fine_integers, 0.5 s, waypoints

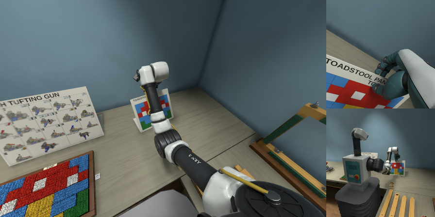R 647 -226 195, 0 0 -100, 100 -7 0, 19, tips 15 30 125, 24 64 125, 6 64 125, -10 41 63, -22 40 57. Base. Head -26 38. Camera 125 -40 600, 64 -34 -69, -43 -90 5
64690,-22614,19467,22909,21461,63,1877,1482,3001,12469,2356,6371,12541,627,6385,12538,-1003,4065,6278,-2205,3981,5739,0,0,0,-4495,6587

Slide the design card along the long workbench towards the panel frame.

64761,-22629,20929,22639,21767,61,1902,1483,3013,12470,2354,6379,12540,633,6401,12523,-1002,4061,6518,-2115,3952,5942,2,-2,-1,-4493,6584
